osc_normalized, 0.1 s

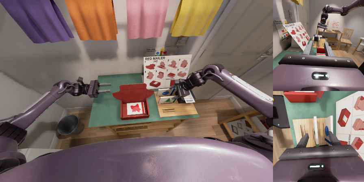R 467 -304 1015, 19 31 -93, 98 0 21, 70. L 492 144 1101, 0 -100 0, -100 0 0, 40. Base. Head -5 56. Camera 126 -6 1587, 55 -5 -83, -9 -100 0

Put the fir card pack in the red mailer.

[0.003, 0.007, -0.090, -0.008, 0.071, -0.014, 0.27, -0.003, 0.000, 0.001, 0.000, 0.000, 0.000, 0.27, 0.000, 0.000, 0.000, 0.000, 0.000]
